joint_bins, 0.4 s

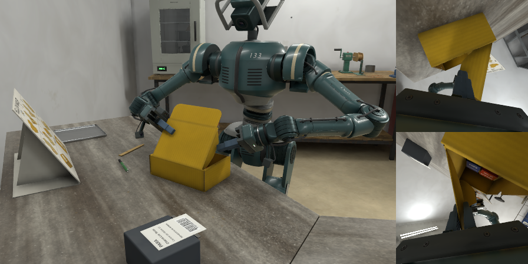R joints 37 45 -43 104 112 -44 81, 481 -64 144, 22 94 -26, -76 0 -65, 9. L joints 35 57 -47 111 112 -39 85, 452 109 113, 27 -89 -38, 80 -1 60, 0. Torso joints 451. Base. Camera 1287 605 466, -78 -55 -30, -57 82 -1

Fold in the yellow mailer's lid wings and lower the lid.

105 128 138 138 124 142 85 0 128 132 120 133 111 136 145 0 128 128 128 128
